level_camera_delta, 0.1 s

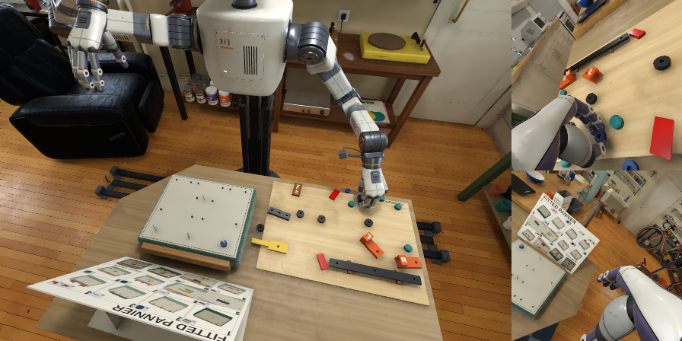R -371 321 572, 0 100 0, -21 0 -98, 96, tips 15 -12 123, 21 106 124, 4 106 125, -13 107 122, -28 104 102. L 381 750 457, 0 100 0, -14 0 99, 12, tips 15 -33 123, 23 -60 125, 6 -61 124, -10 -40 64, -21 -39 58. Base. Camera 772, 0 78 62, 100 1 0

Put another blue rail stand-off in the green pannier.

R501500499500500500500 L501495500500500500488t502485495i499507498m500506498r500500497l501500498 B500500500
